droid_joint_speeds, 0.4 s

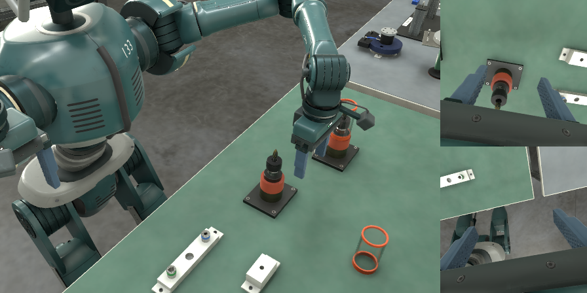R joints 146 72 -101 128 -49 111 -118, 257 -282 343, 0 0 -100, 0 -100 0, 110. L joints 110 44 -107 100 -76 85 -129, 466 206 181, -1 0 -100, -4 -100 0, 74. Torso joints 414. Base. Camera 707 -419 767, -46 61 -65, 80 60 0

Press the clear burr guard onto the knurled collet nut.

[0.00, 0.00, 0.00, 0.00, 0.00, 0.00, 0.00, 0.00, -0.25, -0.58, -0.03, -1.10, 0.04, -0.05, -0.39, 0.32, 0.000, 0.000, 0.000, 0.000]
